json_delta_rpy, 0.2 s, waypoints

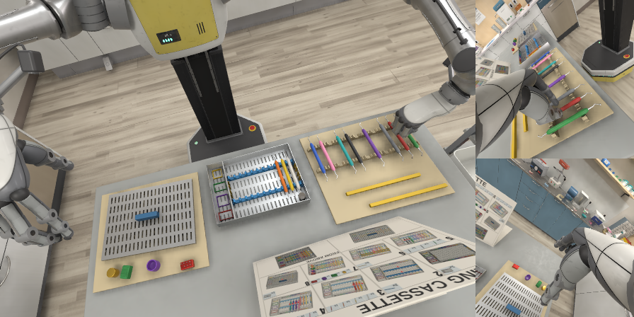R 680 -207 395, 0 0 -100, 100 0 0, 104, tips 9 -10 133, 25 112 135, 7 113 135, -11 113 131. L 545 572 56, 0 9 -100, -1 100 9, 2, tips 16 -37 134, 17 -63 136, 7 -48 80, -11 -44 71. Base. Camera 882 85 721, -50 -2 -87, 21 97 -15

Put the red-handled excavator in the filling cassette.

{"right": {"position": {"x": 0.1, "y": 0.4, "z": 0.0}, "rotation": {"roll": 0.0, "pitch": -0.1, "yaw": 0.0}}, "left": {"position": {"x": 0.7, "y": 0.2, "z": -5.4}, "rotation": {"roll": 0.1, "pitch": 0.0, "yaw": 0.0}, "thumb": {"thumb_x": 0.1, "thumb_y": -0.8, "thumb_z": 0.2}, "index": {"index_x": -0.3, "index_y": -0.3, "index_z": 0.0}, "middle": {"middle_x": 0.0, "middle_y": 0.1, "middle_z": 0.0}, "ring": {"ring_x": 0.0, "ring_y": 0.0, "ring_z": 0.1}}}
